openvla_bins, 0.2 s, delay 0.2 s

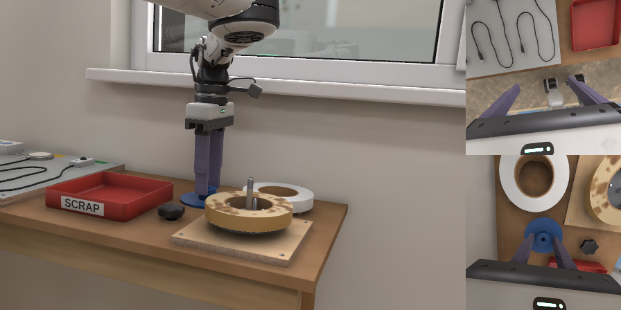R -50 61 864, -6 98 19, -37 15 -92, 49. L -478 -90 728, -6 98 18, 93 12 -36, 128. Base. Camera 253, 6 -98 -18

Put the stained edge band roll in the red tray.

134 101 105 128 128 128 98 128 128 128 128 128 128 255 128 128 128
